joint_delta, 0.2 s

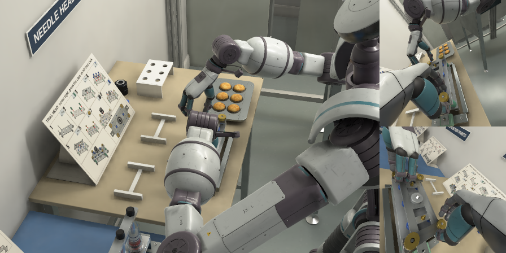R joints 29 48 -19 119 61 -75 -10, 578 -242 138, 2 -1 -100, 70 72 1, 35, tips 22 30 153, 34 86 154, 9 86 154. L joints 66 42 -74 126 58 -62 12, 468 -36 135, 0 1 -100, -35 94 1, 36, tips 23 -30 153, 33 -86 154, 9 -85 154. Torso joints 554. Base. Camera 41 1201 1349, 28 -72 -64, -94 -35 -3

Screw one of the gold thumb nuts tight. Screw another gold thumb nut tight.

R543503476436645471280502t500499500i500500500m500501500 L457484518544332411737503t499502500i500499500m500499500 B500500500
